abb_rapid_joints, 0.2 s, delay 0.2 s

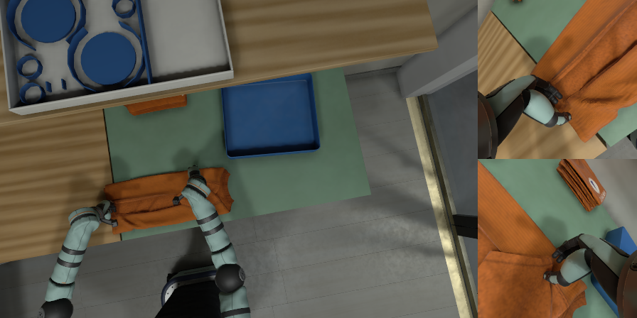R joints 70 14 -8 42 45 -92 39, 692 -163 35, -24 0 -97, 97 4 -24, 29, tips 13 18 104, 18 61 105, 4 60 105. L joints 68 29 -38 58 84 -108 65, 614 167 30, -47 0 -88, -88 0 47, 29, tips 13 -18 104, 18 -60 105, 3 -60 105. Torso joints 213. Base. Camera 606 -307 1244, 11 -2 -99, -18 -98 0
T_ROB_R: MoveAbsJ [70.3,13.8,-7.7,42.1,44.9,-91.5,39.3], vmax, fine, tool0;
T_ROB_R: g_MoveTo 29.5;
T_ROB_R: Set_thumb [13.0,18.2,104.1];
T_ROB_R: Set_index [17.8,60.7,105.4];
T_ROB_R: Set_middle [3.6,59.8,105.2];
T_ROB_L: MoveAbsJ [68.2,28.8,-37.9,58.5,84.0,-108.1,65.1], vmax, fine, tool0;
T_ROB_L: g_MoveTo 29.4;
T_ROB_L: Set_thumb [12.7,-18.2,104.2];
T_ROB_L: Set_index [17.7,-60.4,104.9];
T_ROB_L: Set_middle [3.4,-60.0,105.1];
Set_torso [212.9];
Set_base [0.0,0.0,0.0];

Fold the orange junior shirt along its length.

T_ROB_R: MoveAbsJ [68.0,14.1,-8.3,46.2,43.7,-90.1,39.7], vmax, fine, tool0;
T_ROB_R: g_MoveTo 28.3;
T_ROB_R: Set_thumb [12.9,18.4,104.1];
T_ROB_R: Set_index [17.7,59.6,105.0];
T_ROB_R: Set_middle [3.7,60.1,104.7];
T_ROB_L: MoveAbsJ [68.4,28.8,-37.8,58.4,83.4,-107.3,64.7], vmax, fine, tool0;
T_ROB_L: g_MoveTo 28.1;
T_ROB_L: Set_thumb [12.9,-18.5,104.2];
T_ROB_L: Set_index [17.8,-60.1,105.0];
T_ROB_L: Set_middle [3.6,-59.6,105.1];
Set_base [-0.1,0.0,0.0];
